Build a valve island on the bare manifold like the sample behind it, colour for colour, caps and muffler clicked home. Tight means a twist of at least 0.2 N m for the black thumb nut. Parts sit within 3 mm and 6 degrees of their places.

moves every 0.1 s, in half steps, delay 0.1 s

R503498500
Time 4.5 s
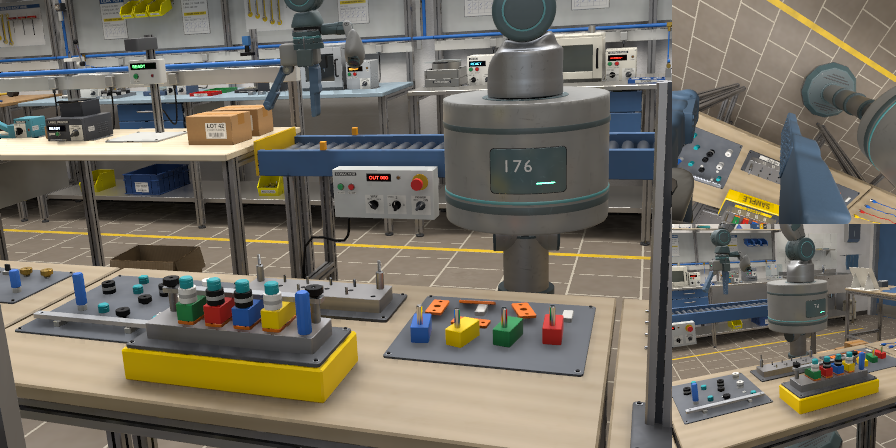C514 R483551693499600500598501481090e544415679

B500497500
B499490500
B498479500
B496468500
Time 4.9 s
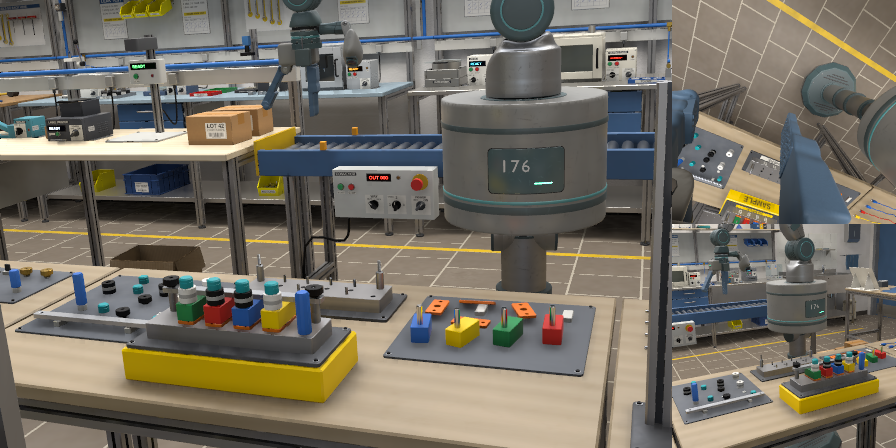C514 R480551694499600500598501481090e540415680

B495459499
B494451499
B494444499
B494439499
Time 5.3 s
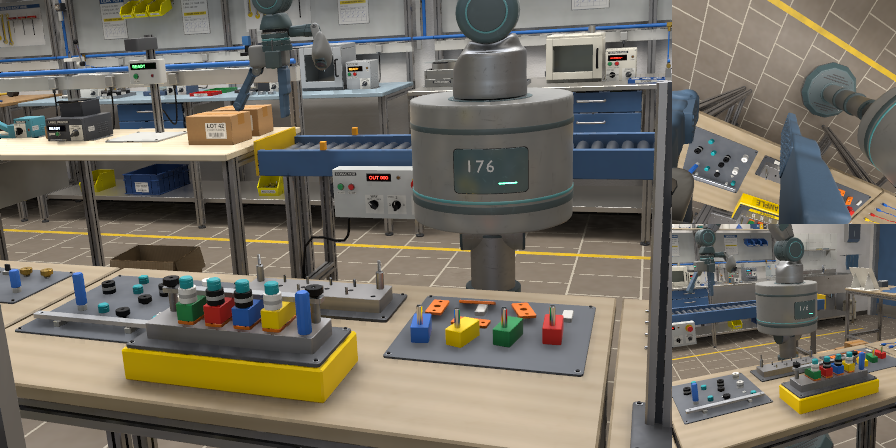C514 R460551701499600500598501481090e520415686

B493437499
B493436499
B493436499
B493438499
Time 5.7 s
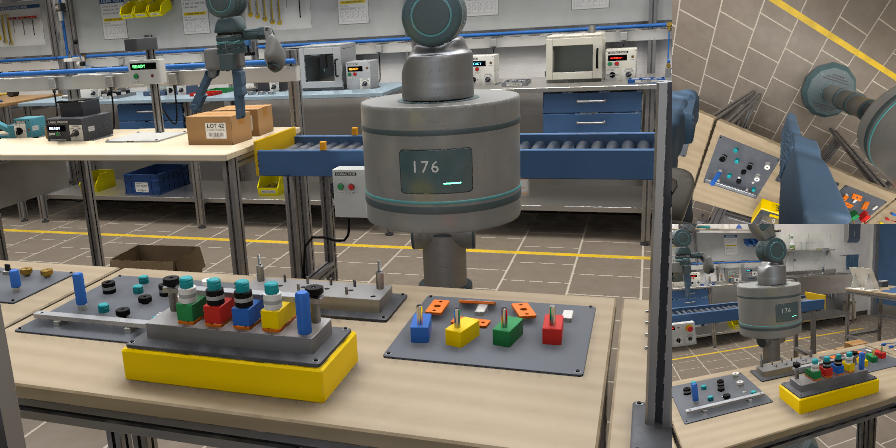C514 R434551709500600500598500481090e494415694

B494442500
B495449500
B495456499
B496465499
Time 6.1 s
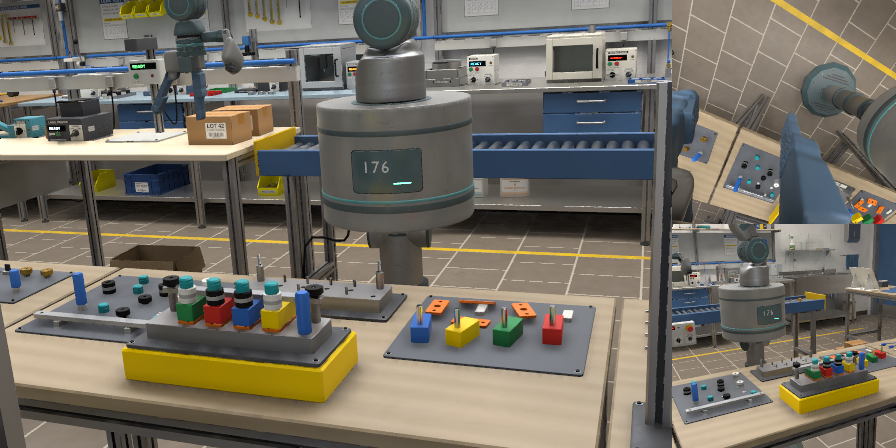C514 R412551716500600500598500481090e473414701

B497475500
B498486500
hold
hold
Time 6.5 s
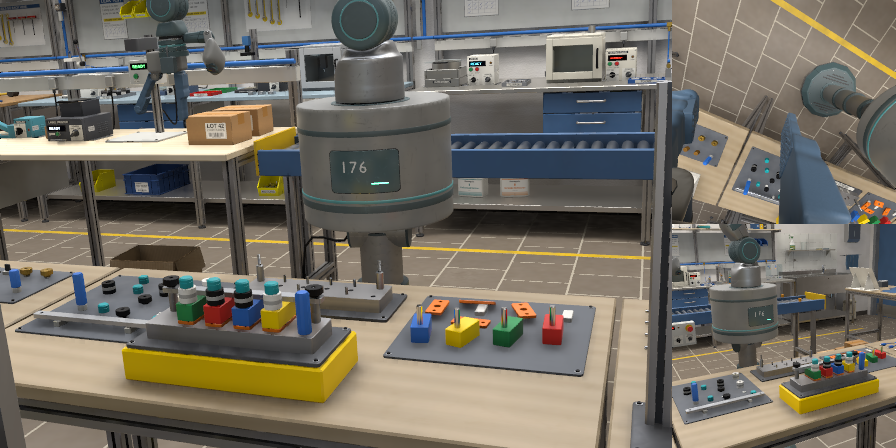C514 R405551719500600500598500481090e466414703

hold
hold
hold
hold
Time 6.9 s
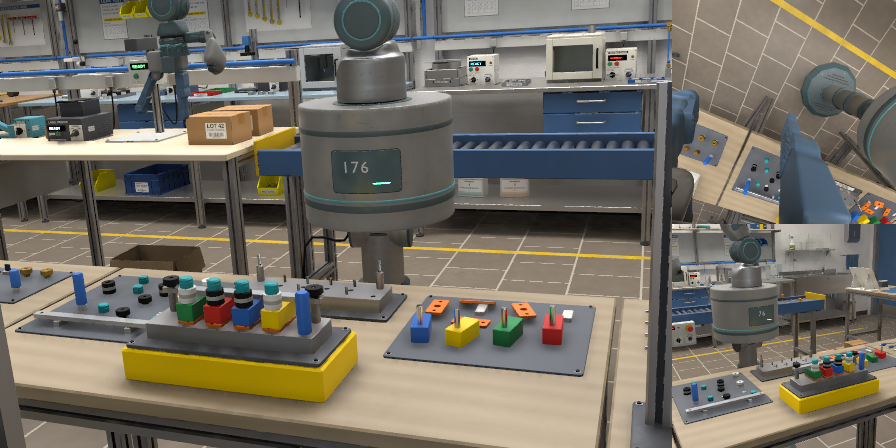C514 R405551718500600500598500481090e466415703

hold
R509496476500500500460
R513496447500500500460
R520496413500500500460
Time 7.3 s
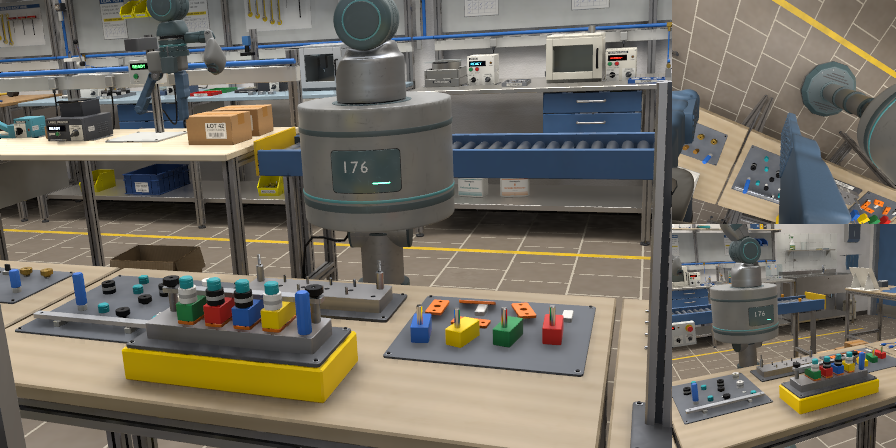C514 R406551713500600500598500481074e467414700

R526496388499502499460
R530496376500502497500
R529496371500504497500
R530496370498504496500
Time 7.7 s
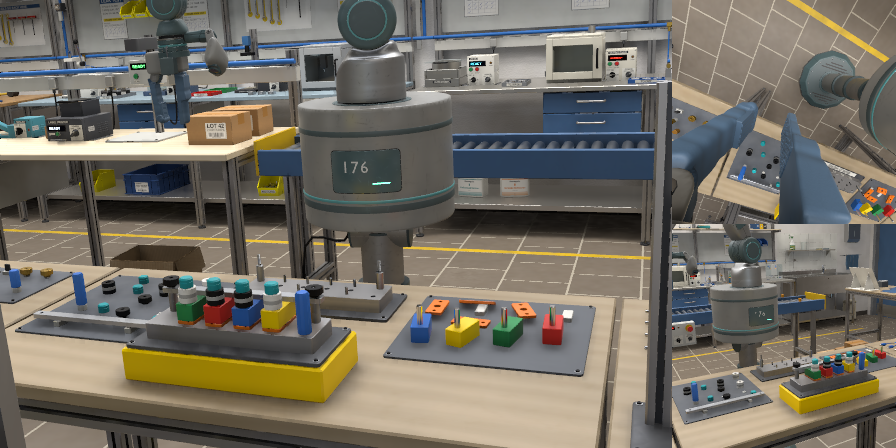C514 R412550688501600501598499479034e470411689

R531496371496504496500
R534496371496504496500
R537496371
R543496374497502497500
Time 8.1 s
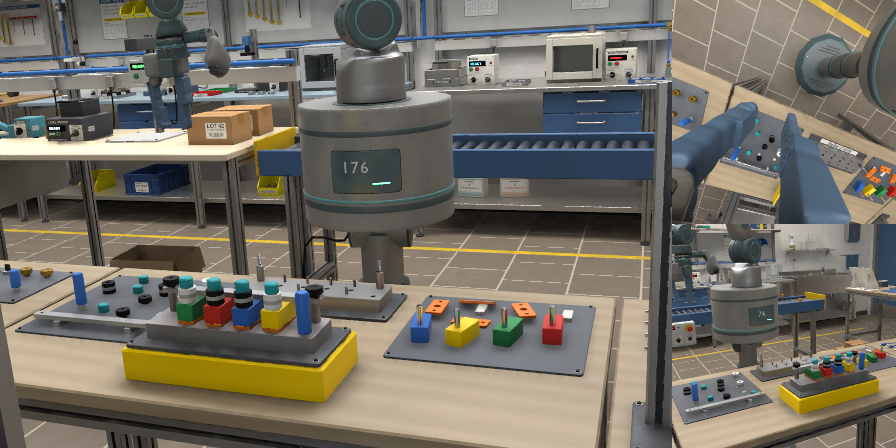C514 R419550660504600500597497476034e473411677

R547494378497504494500
R554494382497504494500
R560496384496504496500
R569496387496504496500
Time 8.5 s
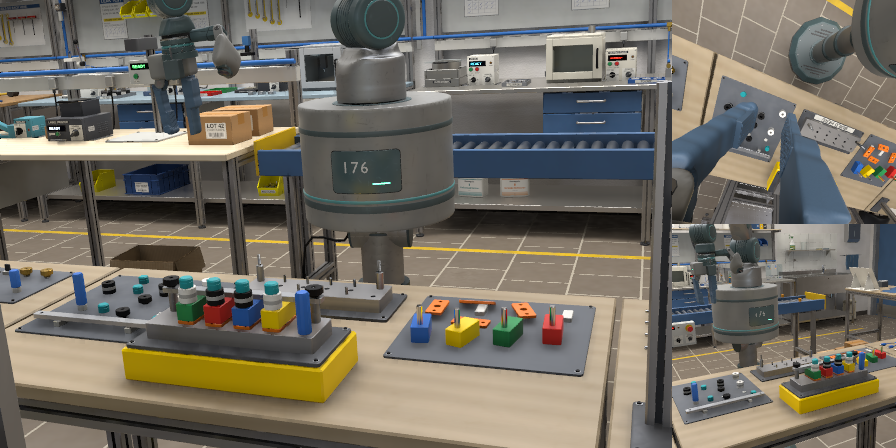C514 R430550634506600500596494474034e477411665

R576494391496504496500
R583494397496504496500
R591496404496504496500
R597496410497504494500
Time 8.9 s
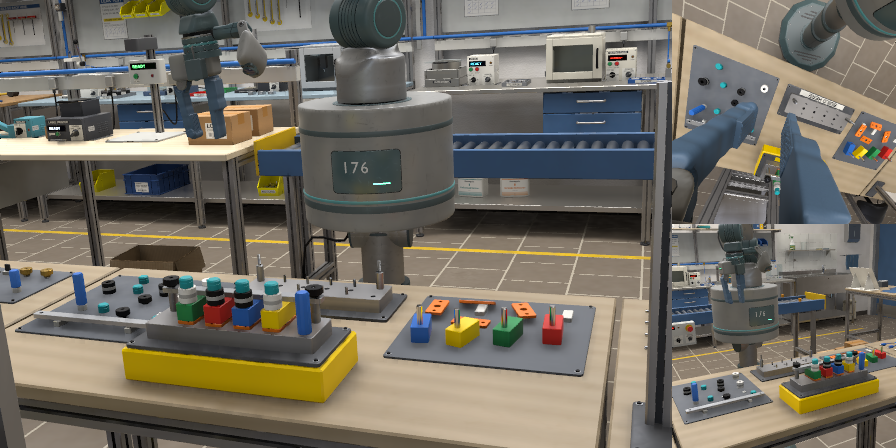C514 R447549612509600498595491471034e484411656

R603496415497504494500
R610496422497504494500
R614496429496504496500
R619494436496502496500
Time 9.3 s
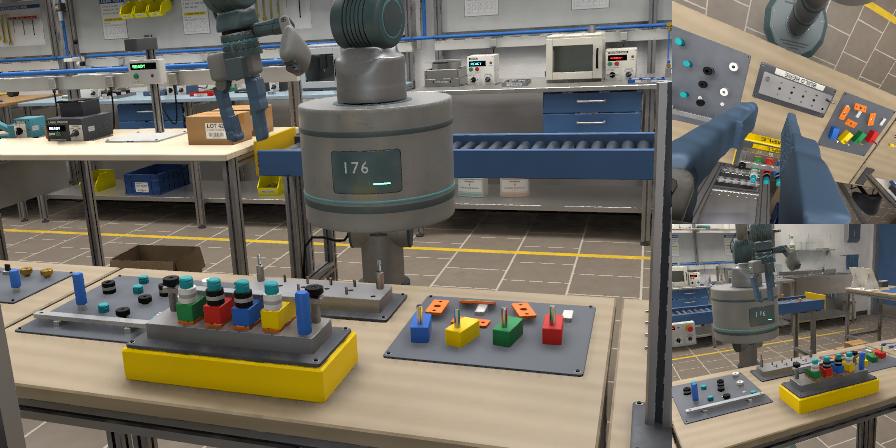C514 R469549594511599497594488468034e493411649

R622494441497504494500
R625496447497504494500
R625496449497504494500
R627496451497504494500
